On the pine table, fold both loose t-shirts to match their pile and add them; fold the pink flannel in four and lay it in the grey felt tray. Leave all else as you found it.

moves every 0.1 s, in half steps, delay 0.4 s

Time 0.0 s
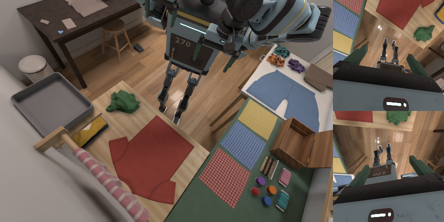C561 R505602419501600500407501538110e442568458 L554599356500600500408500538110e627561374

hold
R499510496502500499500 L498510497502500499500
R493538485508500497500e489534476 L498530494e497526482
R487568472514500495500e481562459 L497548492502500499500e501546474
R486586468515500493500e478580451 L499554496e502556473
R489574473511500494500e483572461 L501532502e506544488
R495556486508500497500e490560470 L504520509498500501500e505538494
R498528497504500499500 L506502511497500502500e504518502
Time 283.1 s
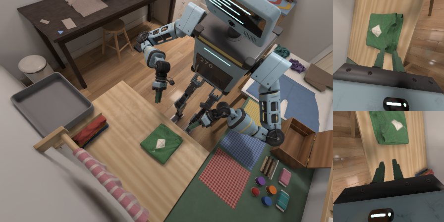C561 R512705378495573432452438437022e483679486 L563705339436573477547561563022e669678325

B495486506
B497493503
hold
hold
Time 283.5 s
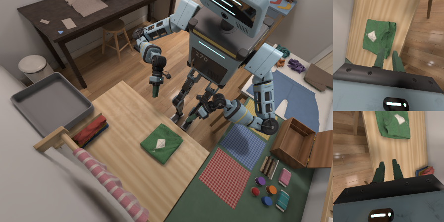C561 R508705387497573432454438436022e476679493 L560705350437573475545562564022e666678338

hold
hold
hold
R502502503497500502500 L494500495504492499506
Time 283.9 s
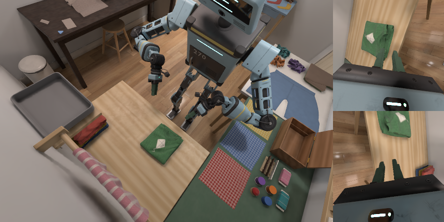C561 R507705388498573432455438436022e475679495 L560705352437573474545561565022e666678340

R508504507494502505503 L485502487509482496512
R510506510492502506500 L478504481512476493500
R511504512490502507500 L474504479514472495506
R512504513490502510500 L475504477515470493500
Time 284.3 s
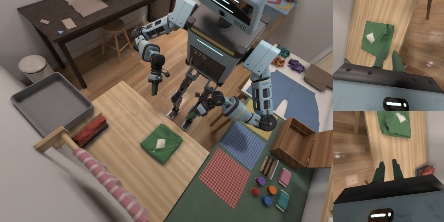C561 R507705388498573431455438436022e476679495 L560705351437573474544561565024e665678340

R512504513488504511500 L473502475517468492505
R512506513487504510500 L472502476517466492500
R514508515487502510503 L472506476517466492505
R514508515488502511500 L471504475517466492500
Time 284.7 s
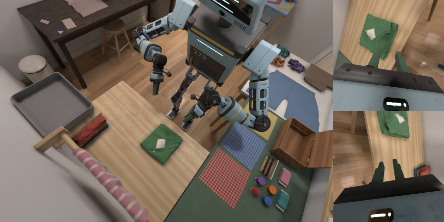C561 R509707391493568427458432440025e478681499 L555706347445578470533553578040e655682340

R512506513487504510500 L472504476518468494505
R511506512489504508500 L472506476518468494500
R512506513490502510500 L473506475517466492505
R511508512488502511500 L472506473517466492500
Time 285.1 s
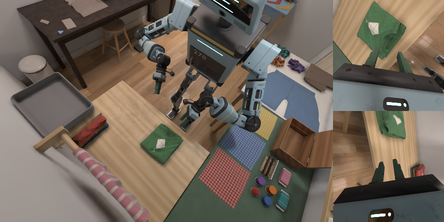C561 R512708394487560421462424448028e482685504 L549707341457585468514541590050e642685341

R511508512487504510500 L471506475517468492506
R511508512487504510503 L472508476517468492500
R512510509487502510504 L475508477515468493504
R509512508490502510500 L475512477515468493500
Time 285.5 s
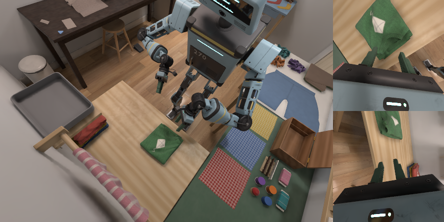C561 R515709397481552417467417455028e487688509 L543708336469591471492528596060e630685342

R510512507489504508506 L475514477517468492504
R510512507489504508500 L473516478517468492500
R512516506489502508500 L475518477517466492504
R511516504490502510500 L473520475515466493500
